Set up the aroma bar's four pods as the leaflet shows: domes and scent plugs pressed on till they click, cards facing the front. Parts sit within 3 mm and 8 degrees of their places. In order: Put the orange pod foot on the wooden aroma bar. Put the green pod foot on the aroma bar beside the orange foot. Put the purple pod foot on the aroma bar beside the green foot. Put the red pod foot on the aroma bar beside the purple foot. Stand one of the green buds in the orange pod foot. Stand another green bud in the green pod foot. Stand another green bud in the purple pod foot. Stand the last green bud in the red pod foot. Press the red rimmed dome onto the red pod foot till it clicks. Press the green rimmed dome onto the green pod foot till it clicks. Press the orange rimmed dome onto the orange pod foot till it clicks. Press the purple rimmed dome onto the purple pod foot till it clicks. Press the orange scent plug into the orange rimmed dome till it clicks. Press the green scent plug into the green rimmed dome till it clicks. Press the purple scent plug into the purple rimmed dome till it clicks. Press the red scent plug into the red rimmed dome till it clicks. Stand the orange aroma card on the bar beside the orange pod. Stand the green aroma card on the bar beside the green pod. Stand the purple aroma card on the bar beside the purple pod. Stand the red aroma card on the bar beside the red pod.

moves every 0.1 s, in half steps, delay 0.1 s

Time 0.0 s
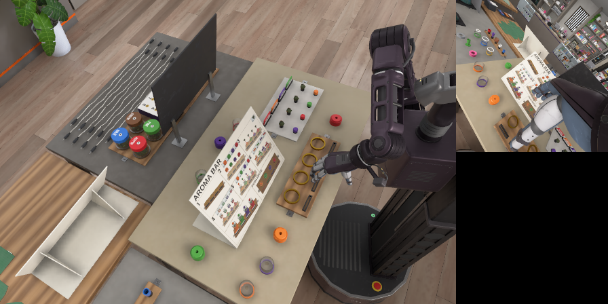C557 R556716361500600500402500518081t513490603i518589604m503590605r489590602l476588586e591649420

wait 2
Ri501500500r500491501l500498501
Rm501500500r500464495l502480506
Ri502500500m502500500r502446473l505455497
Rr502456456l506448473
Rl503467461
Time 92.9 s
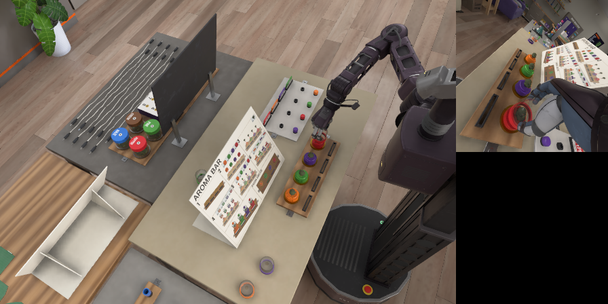C557 R571777446500600500430500428043t513512605i520566605m505567605r492537547l481535543e636714502

Rt501514498i499493499
Rt501515498
Rt502518497i499491499m500492498
Rt502520497i499490499m500491498
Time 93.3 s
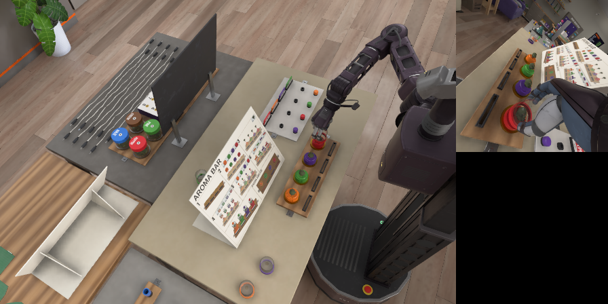C557 R571777446500600500430500428043t513511605i520567605m505567605r492537547l481535543e636714502

Rm500490498
hold
hold
R499502497
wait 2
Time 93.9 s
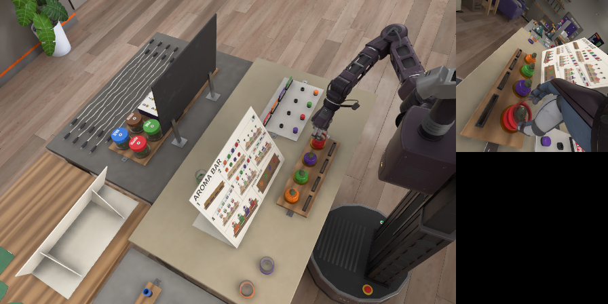C557 R571777446500600500430500428043t513511605i520567605m505567605r492537547l481535543e636714502

R498500499
hold
hold
R497502496
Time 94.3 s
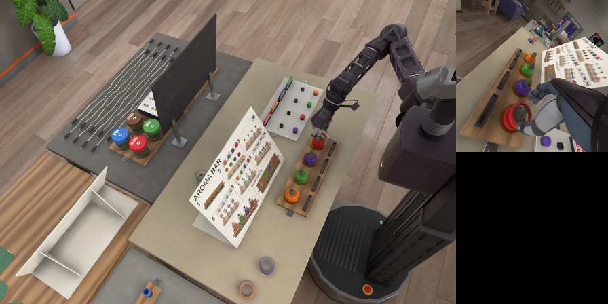C557 R571777446500600500430500428043t513511605i520567605m505567605r492537547l481535543e636714502

R497504496
R497508496
R499512497t501524495i499488498m500489497
R501512498t503538487i498480495m499482494r500499501l501499501
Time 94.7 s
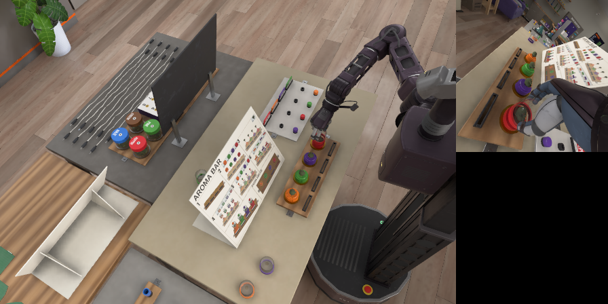C557 R571778446500600500430500428043t513511605i520567605m505567605r492537547l481535543e635714502

R501512498t505547479i497475493m499476491l501499500
R499510497i497475493r499500500
R499510497t505547478i498474492m500476491l500500499
R499512497
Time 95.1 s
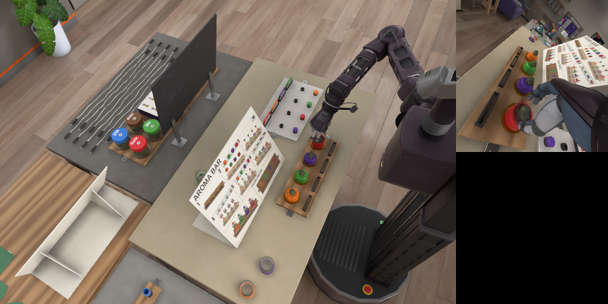C557 R571781446500600500430500428041t513513605i520566605m505567605r491536548l482535543e635715502

R501516498r500500499
R501520498
R501522498
R500520500
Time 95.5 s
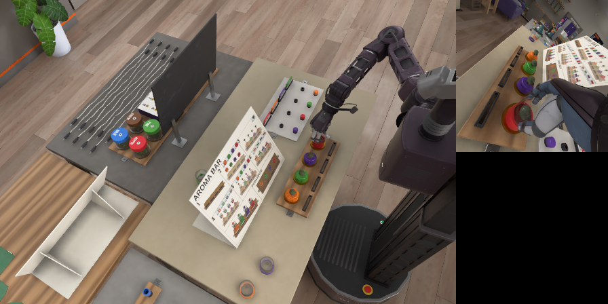C557 R571781446500600500430500429041t512512604i522564605m506566604r491536547l482535542e634716502

Ri496476494
R500508500
R500498500
R500496500500498500500
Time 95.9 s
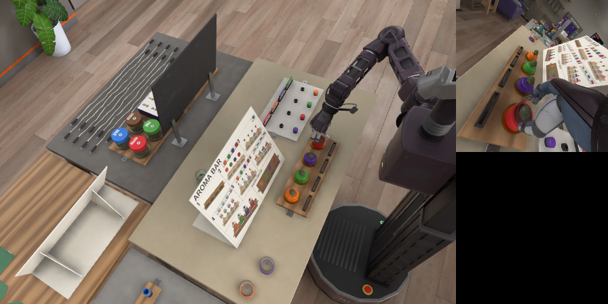C557 R571781446500600500430500428041t512512604i521565605m506566604r491536547l482535542e634716503

hold
hold
Rt504538488i498481496m499482495
Rt501514498i499493499m499493499
R501500498t500499500i500501500m500501500
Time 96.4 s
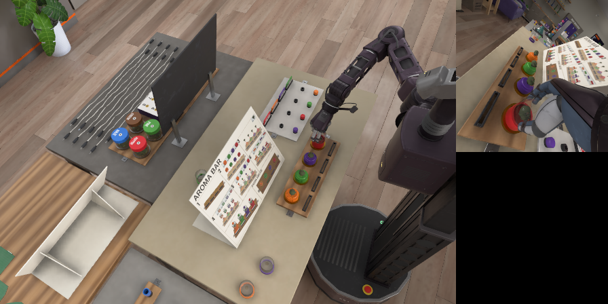C557 R571781446500600500431500428042t512512604i521565605m506567605r491536547l482535542e635716502

Rt500497500i500503500m500503500
Rt500496499i500505500m501505500
Rt501491499i499510500m500510500r500499504l500500501
Rt501494500i499507500m500507500r500499503l500499504
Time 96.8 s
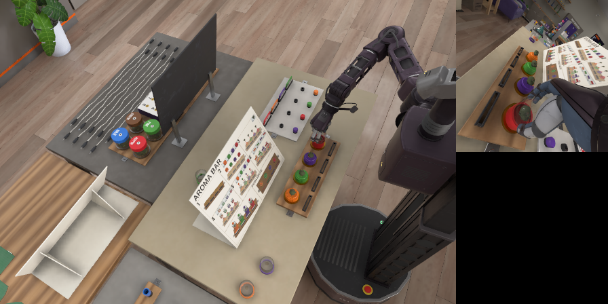C557 R571781446500600500431500428050t512508604i521570605m506571605r491536547l482535542e635716503

Rt500498501i499501500m499501500r500498506l500499503
R499496497t500502501m499497500r500500503l501499505
R499476497t500503500r500500503l500500503
R497450496t500502500r500500502
